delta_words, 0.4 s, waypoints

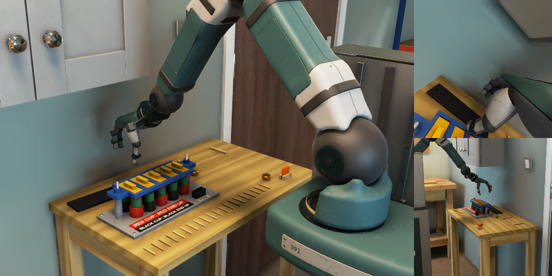R -201 481 1157, -15 98 15, -65 -21 73, 66, tips 15 7 124, 21 87 125, 4 87 126. Base. Camera 628, 1 35 93, 100 -2 0

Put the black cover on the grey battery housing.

R left 30 down 26 away 42 tipaway 4 tipleft 2 close 1t500500500i500500500m500500500 B500500500
